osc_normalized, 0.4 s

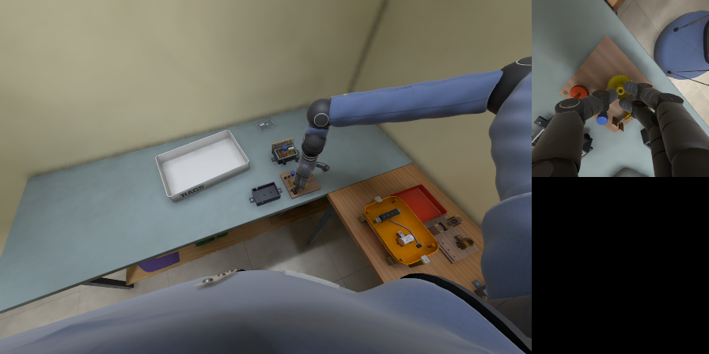R 602 -142 861, 0 1 -100, -90 43 0, 4, tips 0 -15 176, 15 14 178, -15 8 177. Base. Head 3 57. Camera 128 -3 1610, 55 3 -84, 5 -100 0

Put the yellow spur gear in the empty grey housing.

[0.000, 0.001, 0.037, 0.000, 0.000, 0.000, 1.00, 0.000, 0.012, -0.004, 0.000, -0.012, -0.005, 0.000, -0.009, -0.004, 0.000, 0.000, 0.000, 0.000, 0.000]
